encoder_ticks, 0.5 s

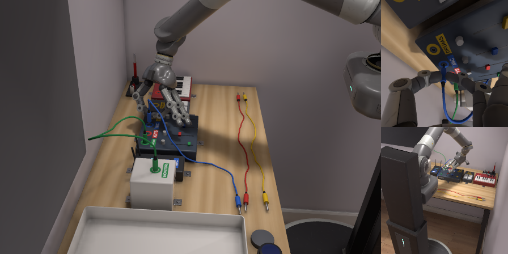R joints -8 64 -25 76 -100 -64 -9, 748 24 879, 14 40 -91, -94 33 0, 6, tips 0 -17 158, 30 126 155, 0 12 161, -30 126 156. Torso joints 850. Base. Camera 435 1127 1564, 13 -83 -54, -98 -18 4
1962,2776,1765,2909,905,1319,1940,6,0,-17,158,30,126,155,0,12,161,-30,126,156,850,0,0,2048

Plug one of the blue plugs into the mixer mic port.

1954,2783,1760,2907,899,1329,1945,0,0,3,144,30,125,156,0,-22,134,-30,126,155,850,0,0,2048
